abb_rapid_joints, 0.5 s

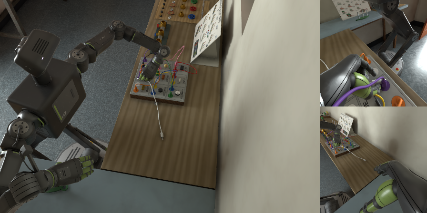R joints 72 74 -24 106 -52 98 -162, 323 -279 378, -31 38 -87, 77 64 1, 96, tips 15 -12 123, 21 106 124, 4 106 125, -13 107 122, -28 104 102. L joints 77 82 -93 82 126 -102 -88, 276 453 70, -45 5 -89, 10 99 0, 11, tips 15 -28 124, 15 -65 126, 6 -44 74, -10 -40 66, -21 -39 60. Torso joints 396. Base. Camera 722 -526 1247, -18 56 -81, 94 34 2
T_ROB_R: MoveAbsJ [71.6,73.6,-23.9,105.7,-52.4,97.8,-162.3], vmax, fine, tool0;
T_ROB_R: g_MoveTo 96.0;
T_ROB_R: Set_thumb [14.9,-12.1,123.1];
T_ROB_R: Set_index [21.1,105.7,124.2];
T_ROB_R: Set_middle [4.0,106.3,125.3];
T_ROB_R: Set_ring [-12.5,106.7,121.6];
T_ROB_R: Set_little [-28.1,104.4,102.2];
T_ROB_L: MoveAbsJ [76.9,81.5,-92.7,82.2,125.6,-101.7,-87.7], vmax, fine, tool0;
T_ROB_L: g_MoveTo 11.0;
T_ROB_L: Set_thumb [15.2,-28.5,123.7];
T_ROB_L: Set_index [15.4,-64.9,125.8];
T_ROB_L: Set_middle [5.9,-44.0,74.0];
T_ROB_L: Set_ring [-10.1,-39.9,66.0];
T_ROB_L: Set_little [-21.4,-38.7,59.9];
Set_torso [395.5];
Set_base [0.0,0.0,0.0];

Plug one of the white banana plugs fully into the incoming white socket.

T_ROB_R: Set_thumb [14.9,-12.0,123.1];
T_ROB_R: Set_index [21.1,105.6,124.3];
T_ROB_L: MoveAbsJ [75.3,81.1,-93.3,81.7,125.4,-99.9,-89.0], vmax, fine, tool0;
T_ROB_L: g_MoveTo 12.1;
T_ROB_L: Set_thumb [14.2,-27.5,124.8];
T_ROB_L: Set_index [15.2,-64.9,125.9];
T_ROB_L: Set_middle [5.9,-43.8,74.0];
T_ROB_L: Set_ring [-10.3,-40.3,65.7];
T_ROB_L: Set_little [-21.1,-38.8,59.9];
Set_base [0.0,0.1,0.0];
